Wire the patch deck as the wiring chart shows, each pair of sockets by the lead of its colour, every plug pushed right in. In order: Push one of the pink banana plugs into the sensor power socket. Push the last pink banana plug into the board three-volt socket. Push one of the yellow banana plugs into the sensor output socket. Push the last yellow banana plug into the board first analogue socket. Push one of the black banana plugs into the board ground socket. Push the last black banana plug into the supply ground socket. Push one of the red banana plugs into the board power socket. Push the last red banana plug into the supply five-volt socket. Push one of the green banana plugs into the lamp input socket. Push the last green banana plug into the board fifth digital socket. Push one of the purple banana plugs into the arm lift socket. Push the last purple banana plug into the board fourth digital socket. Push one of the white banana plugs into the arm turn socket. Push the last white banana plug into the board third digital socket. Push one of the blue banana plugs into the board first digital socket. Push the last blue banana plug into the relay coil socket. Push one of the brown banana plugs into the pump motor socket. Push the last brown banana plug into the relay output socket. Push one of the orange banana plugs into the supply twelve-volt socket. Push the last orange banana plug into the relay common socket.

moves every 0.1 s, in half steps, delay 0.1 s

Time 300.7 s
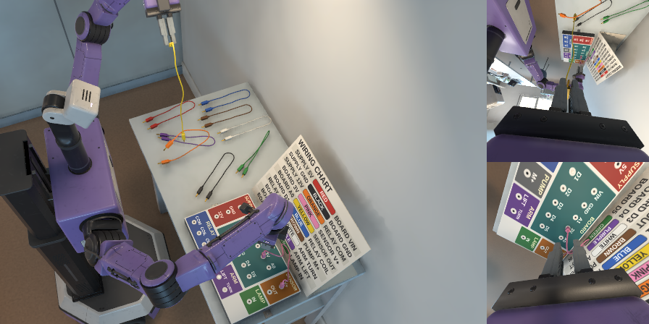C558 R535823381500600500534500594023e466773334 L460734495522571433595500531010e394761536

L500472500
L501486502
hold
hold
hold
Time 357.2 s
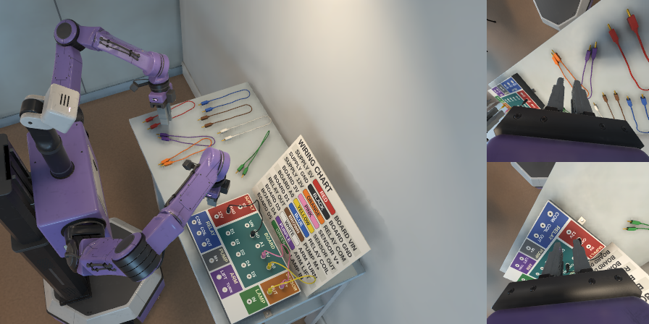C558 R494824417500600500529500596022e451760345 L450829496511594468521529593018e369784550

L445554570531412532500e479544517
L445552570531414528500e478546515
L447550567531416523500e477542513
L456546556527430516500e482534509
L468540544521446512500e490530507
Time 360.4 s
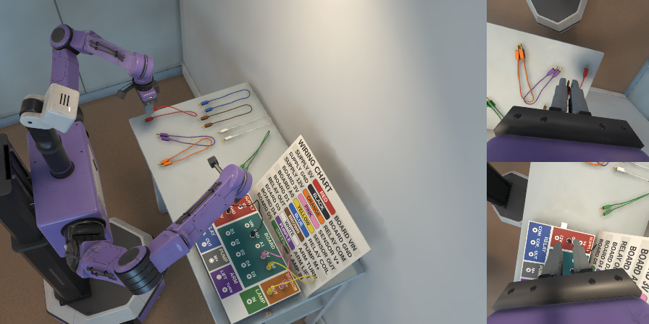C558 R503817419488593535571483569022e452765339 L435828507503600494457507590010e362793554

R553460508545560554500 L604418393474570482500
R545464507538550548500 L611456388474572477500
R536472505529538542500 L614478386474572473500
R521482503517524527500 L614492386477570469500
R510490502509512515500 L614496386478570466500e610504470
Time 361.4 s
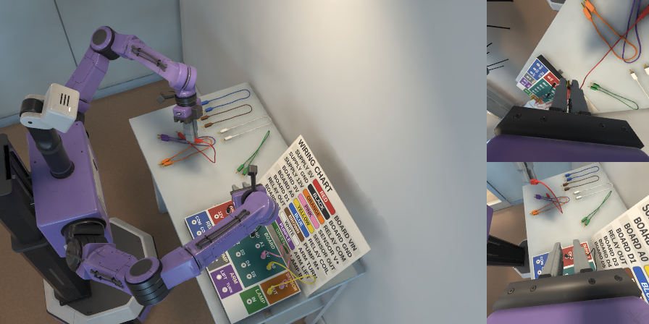C558 R514809421478571567595500532022e457773335 L477813465513589457553530579010e402779539

L613498387481560451500e599548442
L614512386482558449500
R499500503 L612528390482556449500
R496500515 L601546399485550450500
R491500528 L586556415486540456500
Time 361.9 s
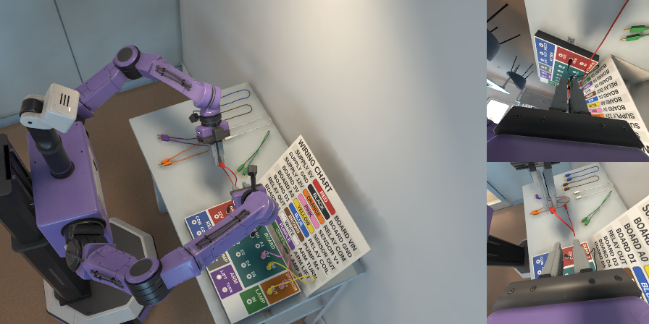C558 R513809421478571567595500532022e457773335 L499815443519578440587515547010e422788527

R486500540 L560548441491528467500
R484500541 L537534465494516478500
R488498530 L518516483
R492498517
hold
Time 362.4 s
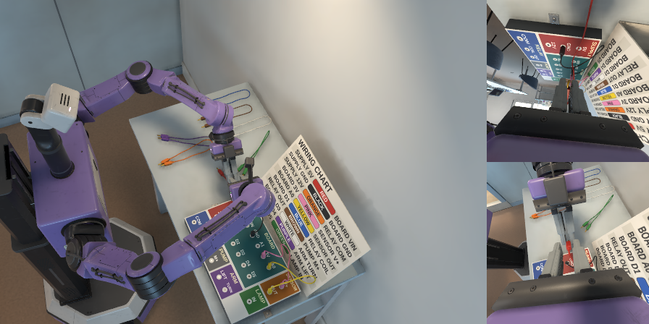C558 R511809427477571567595500532022e458771338 L509822433522571433595500532010e431798519

hold
L500502500
hold
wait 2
R500510500
R499522503
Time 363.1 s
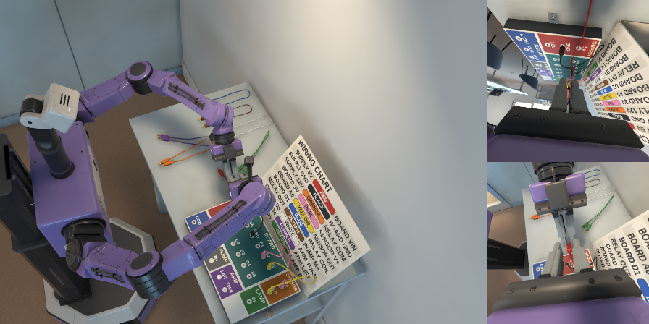C558 R511809428478571567595500532022e458771338 L509823433522571433595500532010e431798519

R498542505
R497552508
R496550511e510518493
R494538512e509514496
R495522509
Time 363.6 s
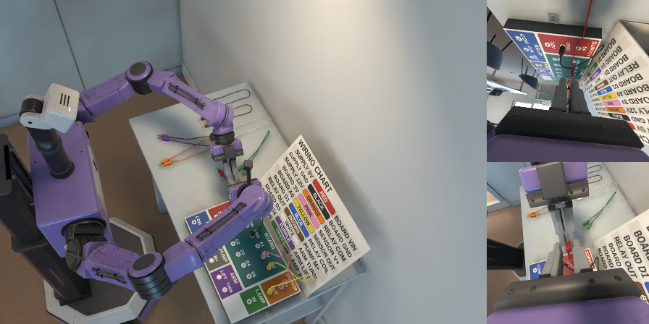C558 R511816429477571567595500532022e459773338 L509823433522571433595500532010e431798519

R498508505502500499478
hold
R500500500
hold
L500500500498500501514
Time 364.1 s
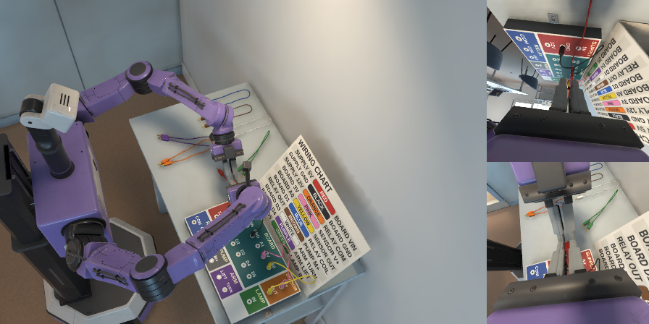C558 R510819430478570567595500532011e460774337 L509823433522571433595500532010e431798519

L500500500498500501508
hold
hold
L498498501
L495494509e495506509
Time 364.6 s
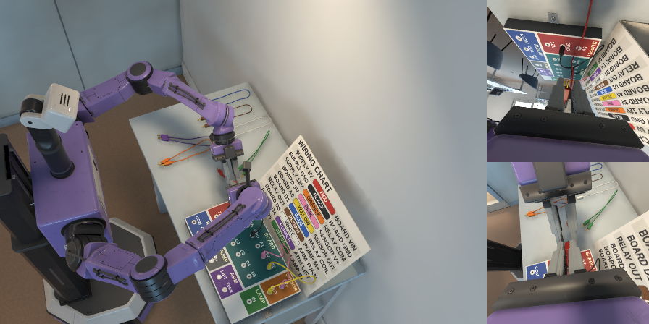C558 R510819430478570568595500532011e460774337 L510823433522571433595500532018e431798519

L491490522502500499500
L479486541506498504500
L465484556516494510500
L445490561531486523500
L426500559545476534500
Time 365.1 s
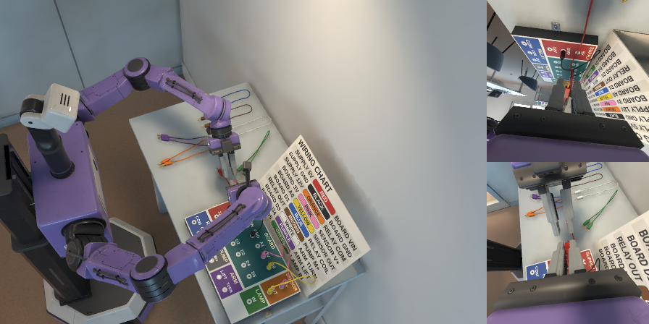C558 R511819430478570568595500532011e460774337 L506821439521574436594501533018e428797522

L411518555560468543500e471412485
L402534555570462545500e475410470
L400556556574460540500e478420464
L407570555572460535500
L424572545559468527500
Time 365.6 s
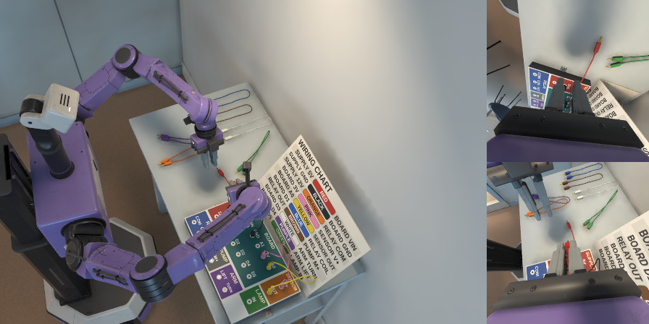C558 R510819430478570568595500532011e460774337 L489826450509596475583507555018e422781521

L445564533544476519500
L467546520526486512500
L483528510
L493514503505498502500
L498506501
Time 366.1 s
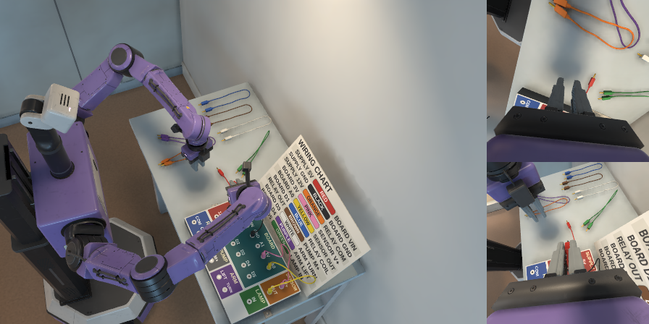C558 R510819430478570568595500532011e460774337 L480836455500600499574500567018e421774516

hold
hold
hold
L513498505
L532500511500504500500
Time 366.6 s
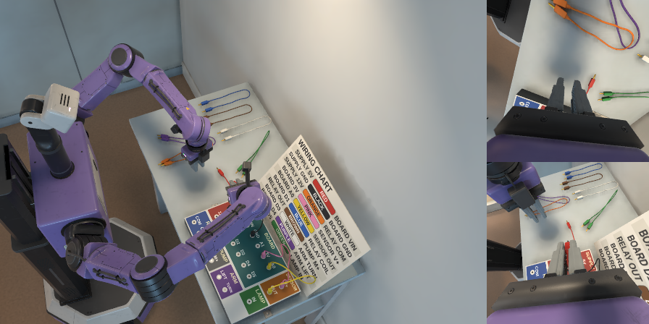C558 R510819430478570568595500532011e460774337 L480837455500600500574500567018e421774515

L564504523500508500500e527528487
L592512532500512500500e541544479
L601528536500512500500
L593540533500512500500
L565542525
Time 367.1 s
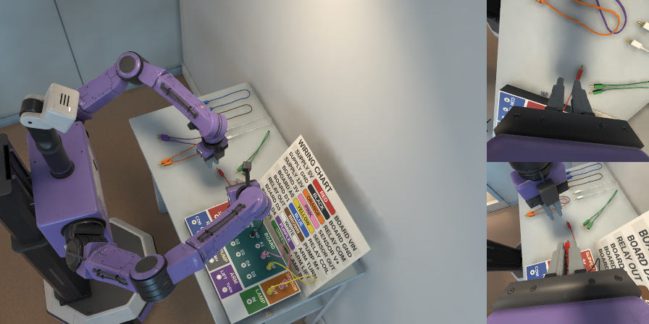C558 R510819430478570568595500532011e460774337 L494839460499600500578500563018e427780512

L537534513
hold
L505508502
hold
hold
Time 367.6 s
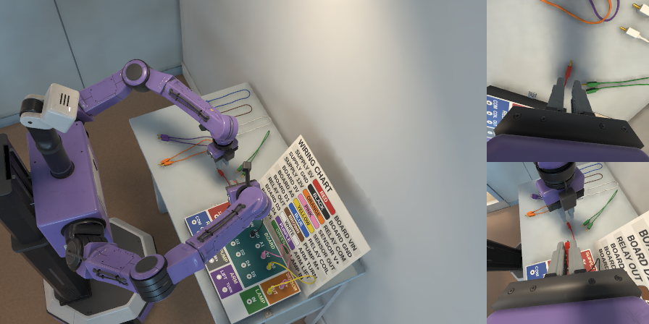C558 R510819430478570568595500532011e460774337 L500844463500600500580500560018e431785509

L495514509499504498500
L489532519500508500500
L484562527500512500500e493530541
L483584530500512500500
L489584523
L494568512
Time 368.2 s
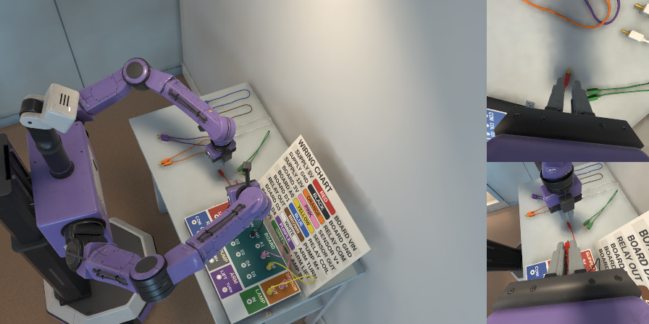C558 R510819430478570568595500532011e460774337 L498852466500600500583500556018e430789514

L497540504
L498520501500500500482
hold
hold
L500500500
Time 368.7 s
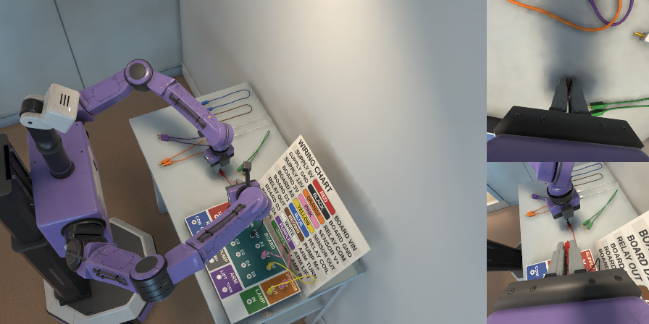C558 R510819430478570568595500532011e460774337 L498861468500600500584500555010e430792516

L500496500
R500500500499498498500 L500482500
R501500497502494495500 L500460500
R505500491505482482500 L501418497495504498500e486472504
R508500485510468469500 L504376494484506494500e479464512
R515498475516450450500 L508338489468512489500e469464528
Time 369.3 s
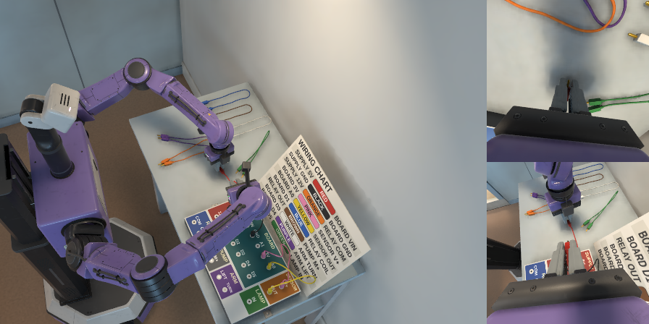C558 R511819430478570567594497535011e460774337 L498856468500600500584500555010e430790516

R519500469519434438500 L512322483454516482500e462470538
R522500463515422429500 L516332482440522475500e464492550
R525504459505416422500 L518356478433524470500e467516557
R527506454487410420500 L518398478429524467500e472544566
R528510451464406420500 L519436480431522466500
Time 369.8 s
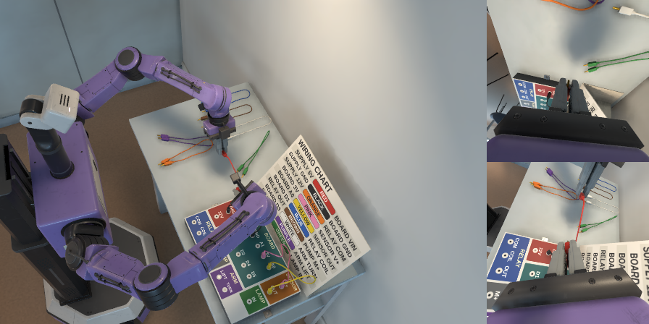C558 R514819423478573565562459567011e462780334 L500824464511595470590504544010e423786523

R528516447444404424500 L519466484441518468500
R529522444430406431500 L518484487452514474500
R528540447427422448500 L515492491470508483500
R525558450432442464500e510482555 L514498491484504490500
R519580465450466477500e514500535 L510500493
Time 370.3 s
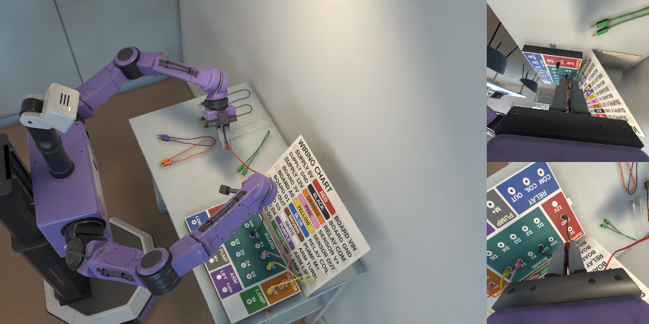C558 R520823413490596525488474596011e463774343 L504815461521573435595501532010e420796533

R511594477467484487500e517516516
R506590488483494492500 L505500497
R502574495
R499548498
R500528500
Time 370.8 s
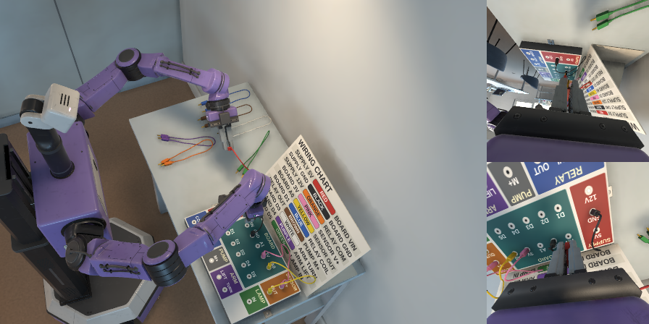C558 R522839408498600500472500596011e466776347 L505815460522571433595500531010e420797533

hold
R500504500
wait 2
R498502501
R499506503
R499510503
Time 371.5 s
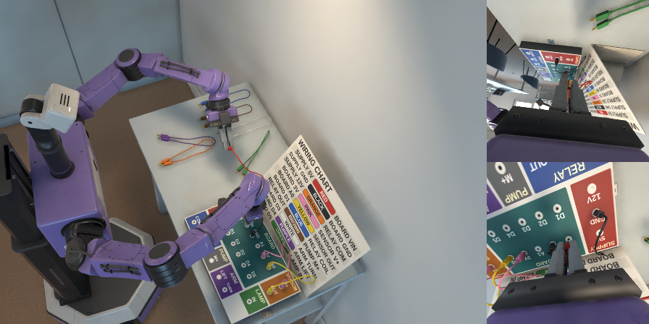C558 R522843408499600500472500596011e466777347 L505815460522571433595500531010e420797533

R500514504
R501514502
R501516502
R500516500
R500516500
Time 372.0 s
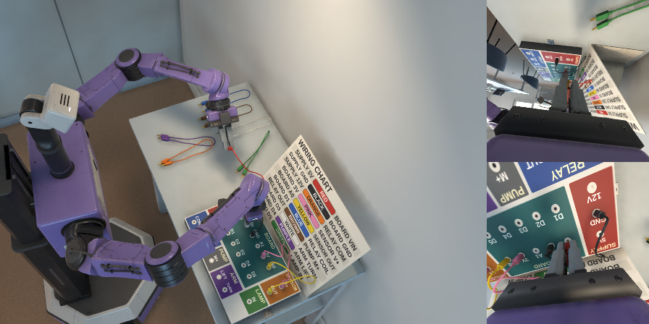C558 R522845409499600500472500596011e467778348 L505815460522571433595500531010e420797533

R498516501
R498516501
R498518501
R500518500
R500522500
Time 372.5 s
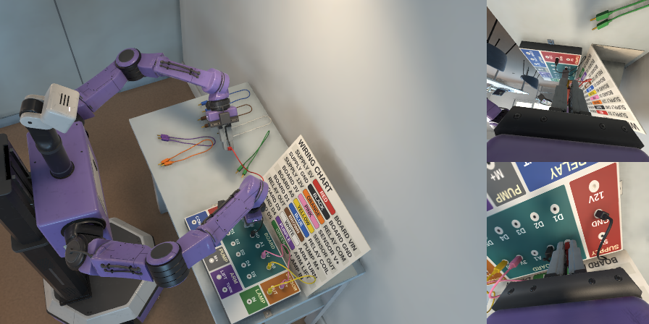C558 R522848409499600499472500596011e467778348 L505815460522571433595500531010e420797533

R500524500
R500524500
hold
hold
R500518500
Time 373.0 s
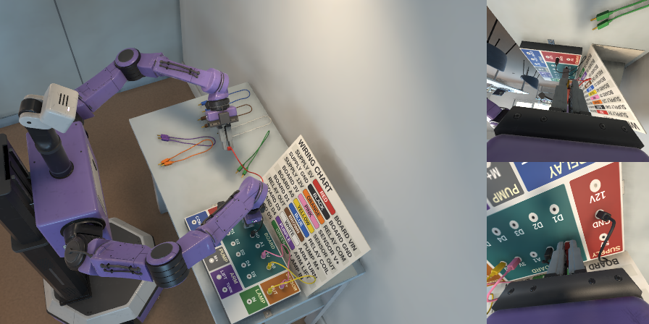C558 R522849409500600500472500596011e468779348 L505815460522571433595499531010e420797533

hold
hold
R500508500
R498500501500500500500e499504494
R498498501
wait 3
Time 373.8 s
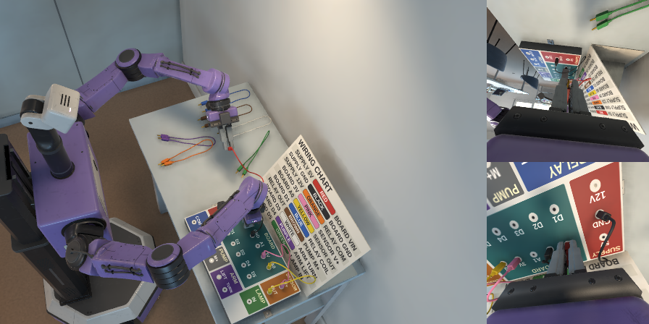C558 R522849409500600500472500596011e468779347 L505815460522571433595500531010e420798533

hold
R498498501500500500515
R498498501500500500512 L498500501
hold
hold
R502498499
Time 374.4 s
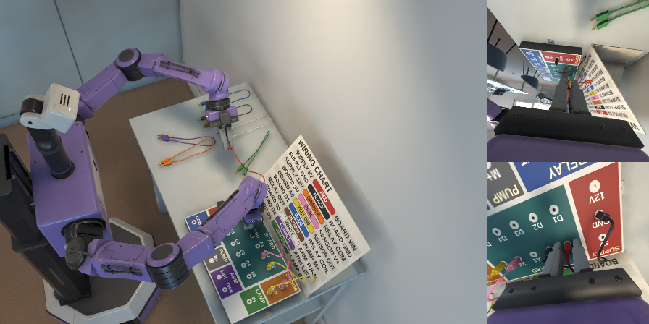C558 R522849409500600500472500596023e468779347 L505815460522571433595500531010e420797533

R502484499
R500464500
R500426500
R497392499e480466505
R498364501503506501500e476460509
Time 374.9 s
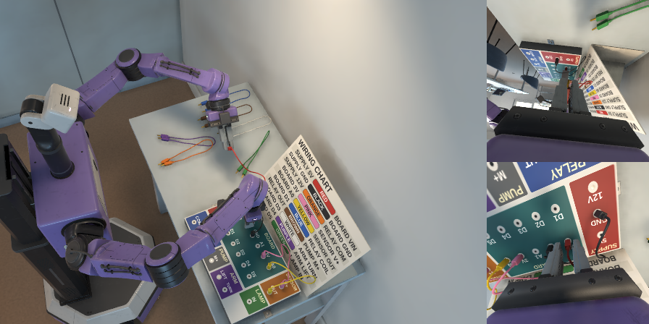C558 R522845409500600500472500596023e467777347 L505815460522571433595500531010e420797533

R496354502508516503500
R498348505517534508500
R494346512524552513500
R489348529529568519500e476460529
R481356549534578526500e481466535
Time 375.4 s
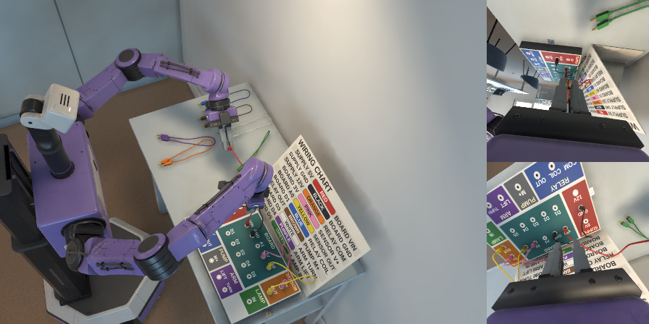C558 R522816409498600507486493599023e461769349 L505815460522571433595500531010e420797533

R475386574535582532500
R469418594535582537500
R465454609533582542500
R462476615531580547500
R462490615530578550500
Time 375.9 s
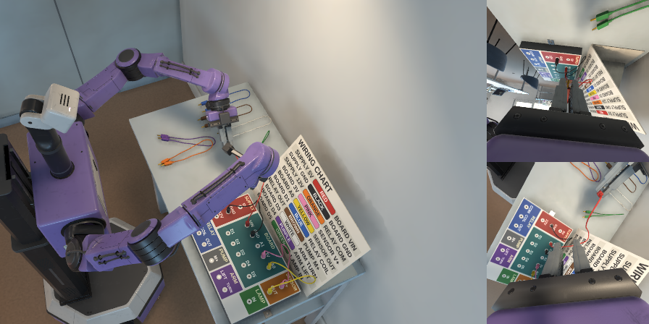C558 R517794426488593536548474584023e458763358 L505815460522571433595500531010e420797533

R462494615528576555500e501498511
R463498613527572558500e502500508
R464506607526566559500e505504506
R469526590521554550500
R477546568514540540500
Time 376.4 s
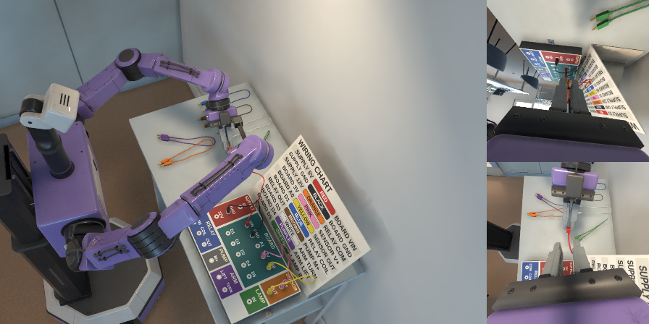C558 R510793446480579558586486549023e458762360 L505815460522571433595500531010e420797533

R487554542509524524500
R494550520
R499534507503504505500
hold
hold
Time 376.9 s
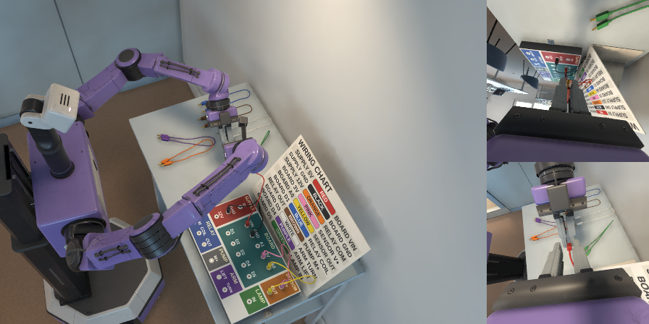C558 R507801455478571567595500532023e459763360 L505815460522571433595500531010e420797533

hold
hold
R498510501
R499520503
R497538508502500499500
R496550511
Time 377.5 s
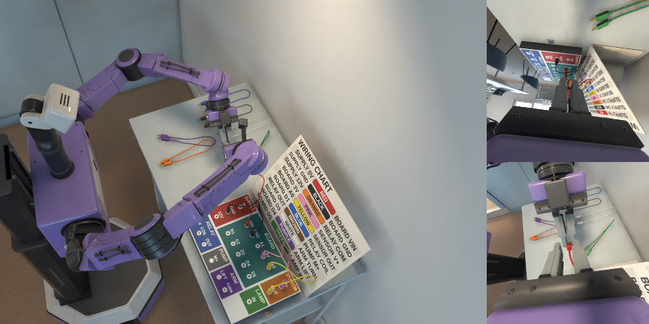C558 R507804455478571567595500532023e459764360 L505815460522571433595500531010e420797533

R493550514
R495538513
hold
R498508505500502500478
hold
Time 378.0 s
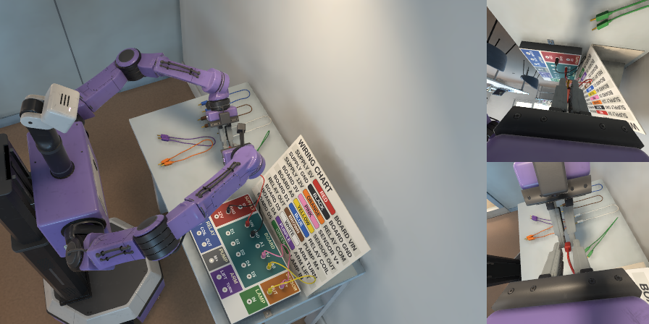C558 R506811458478570567595500532023e461765360 L505815460522571433595500531010e420797533

hold
R500500500500500500500
L500500500500500500514
L500500500500500500508
hold
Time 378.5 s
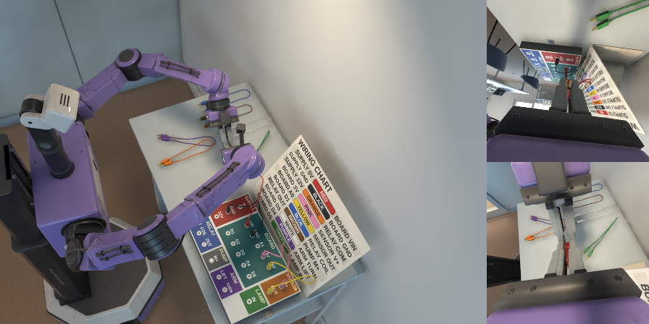C558 R506812458478570568595500531011e460765360 L505815460522571433595500531019e420797533

hold
hold
R501494493 L495496509
R504488485500496496500 L493492519498498501500
R510480469504486485500 L490484536501494506500
R515478453509470472500 L490482545502486514500
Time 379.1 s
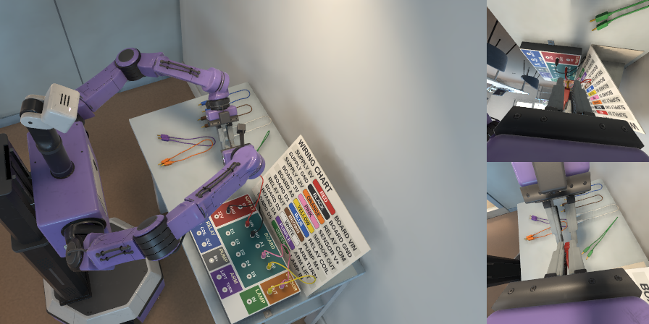C558 R506811457478570567595499532011e460765359 L505815461522571433595500531018e420797534

R522484439510450455500 L497484541505472529500
R526494428506434442500 L507492528507458543500
R527512421492420435500 L515500513510444555500e517456461
R529530416472414436500e511510508 L520504506512434558500
R529558411448422447500e511502537 L521506503515426559500
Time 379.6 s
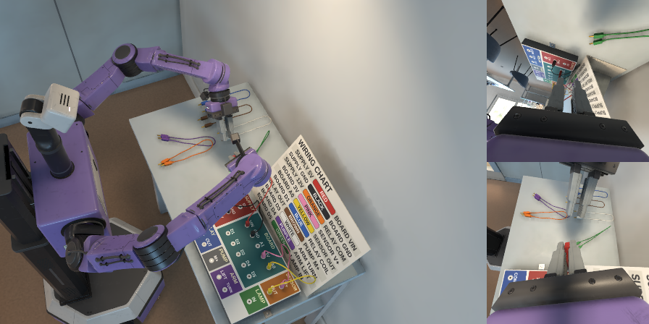C558 R510809446478574563575472560011e461767353 L505813468520577439585517549018e419791532

R529582411430434460500e509500557 L522508505516422557500
R525602417425456473500 L524516504517420554500
R522612430432474483500 L524528504519418551500
R515614451452490492500 L523544502520416546500
R509610472470496497500 L523556502520414543500
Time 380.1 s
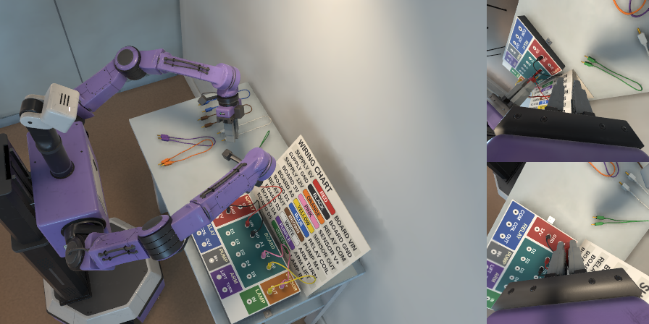C558 R515824429482596519535488593011e463768362 L509815469514589457538535586018e424783520

R503592488486500498500 L524564504522412538500
R500572496e515520499 L524568504523412535500e532506432
R501544497e511514495 L522568505523410531500
L521570503524410528500
R500508500 L521570503526410523500
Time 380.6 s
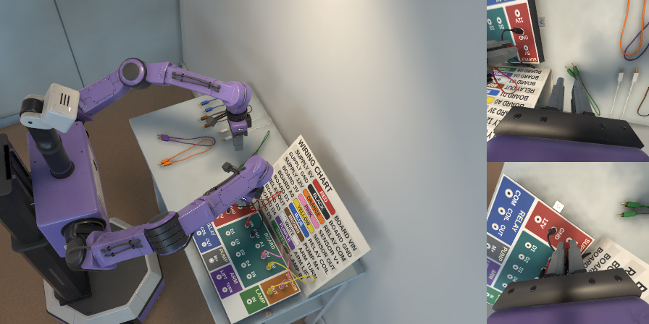C558 R516841425483598506534500594011e466771365 L514827470507597478474523594018e430781506

L522570505526414518500
L520562504524428513500
L514554502519444508500
L509540500513464505500
L504528500
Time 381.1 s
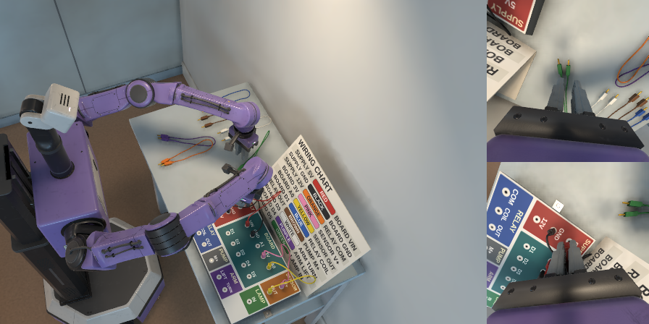C558 R517843425484598506534500594011e466772365 L518841470501600497426503567018e436787492

hold
hold
hold
hold
hold
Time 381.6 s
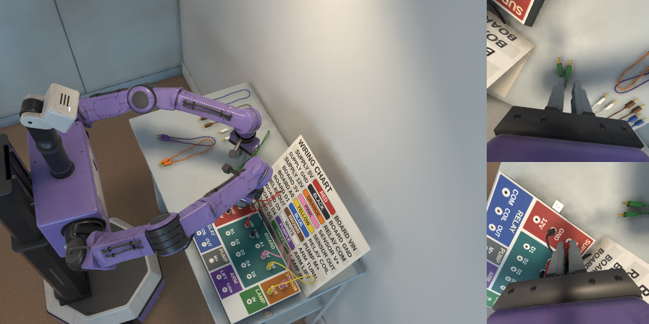C558 R516843425483598506534500594011e466772365 L519844470500600500421500561018e437789490

R500502500
R501506502
R503512501
R503514501
R503516501
R501516502
R500516500
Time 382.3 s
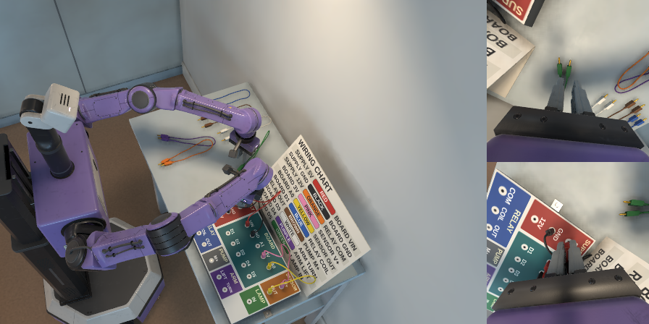C558 R517844426483598506534500594011e467772365 L519844470500600500421500561018e437789490

R500516500
R500516500
R498516501
R500518500
R500518500
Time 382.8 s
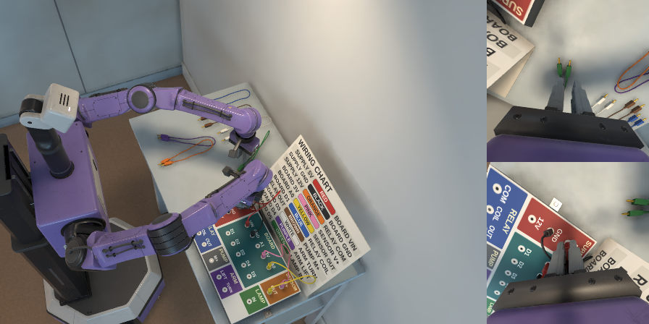C558 R517847426484598506534500594011e467773366 L519844470500600500421500561018e437789490

R500522500
R500524500
R500524500
hold
hold
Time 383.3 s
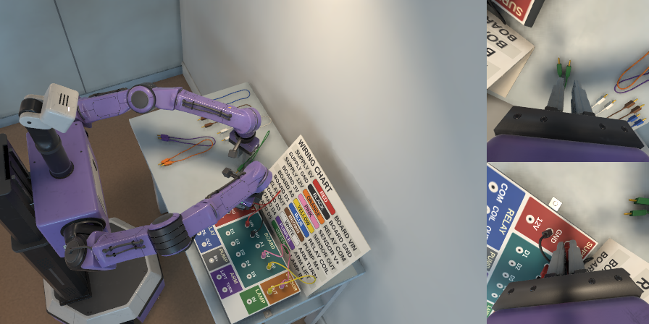C558 R517849426484599506534500594011e468774366 L518844470500600500421500561018e437789490

L503502501
hold
hold
R500508500
R498500501500500500500
R498498501
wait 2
